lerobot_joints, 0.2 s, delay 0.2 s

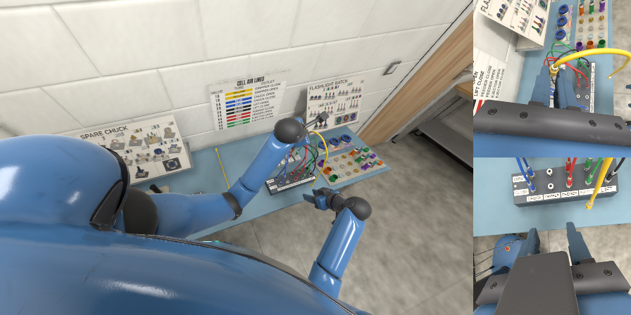R joints 11 -4 118 28 -93 -49, 486 -189 1032, 41 41 -82, 71 -71 0, 45. L joints -29 28 116 -3 -92 146, 608 -64 1269, 71 -33 -62, -67 -57 -47, 12. Torso joints 818. Base. Head 22 55. Camera 102 23 1733, 53 22 -82, 37 -93 0
{"right_j1.pos": 11.2, "right_j2.pos": -3.6, "right_j3.pos": 118.2, "right_j4.pos": 28.5, "right_j5.pos": -92.7, "right_j6.pos": -49.2, "right_grip.pos": 48, "left_j1.pos": -29.2, "left_j2.pos": 27.5, "left_j3.pos": 115.9, "left_j4.pos": -3.5, "left_j5.pos": -91.9, "left_j6.pos": 145.7, "left_grip.pos": 13, "t1.pos": 818.2, "forward.pos": 0.0, "left.pos": 0.0, "turn_left.pos": 0.0, "pan.pos": 22.0, "tilt.pos": 55.0}

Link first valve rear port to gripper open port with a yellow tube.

{"right_j1.pos": 11.4, "right_j2.pos": -3.4, "right_j3.pos": 117.9, "right_j4.pos": 28.6, "right_j5.pos": -92.7, "right_j6.pos": -49.3, "right_grip.pos": 48, "left_j1.pos": -29.2, "left_j2.pos": 27.7, "left_j3.pos": 115.5, "left_j4.pos": -3.5, "left_j5.pos": -91.7, "left_j6.pos": 145.8, "left_grip.pos": 0, "t1.pos": 818.2, "forward.pos": 0.5, "left.pos": -0.2, "turn_left.pos": 0.0, "pan.pos": 21.9, "tilt.pos": 55.0}
